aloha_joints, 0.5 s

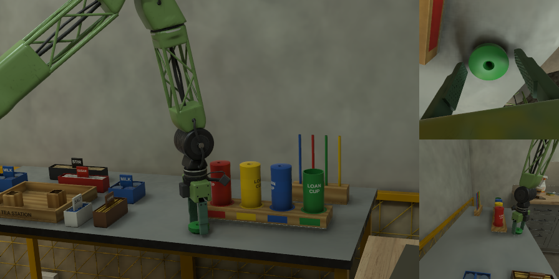R joints -1 49 121 -1 10 3, 737 9 16, 0 0 -100, -3 -100 0, 78. Torso joints 727. Base. Camera 192 -1573 675, 34 91 -24, 93 -36 -5
[-0.015, 0.859, 2.111, -0.012, 0.171, 0.060, 0.75, 0.727, 0.000, 0.000, 0.000]

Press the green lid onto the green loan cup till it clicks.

[-0.015, 0.859, 2.110, -0.013, 0.171, 0.061, 0.44, 0.727, 0.000, 0.000, 0.000]
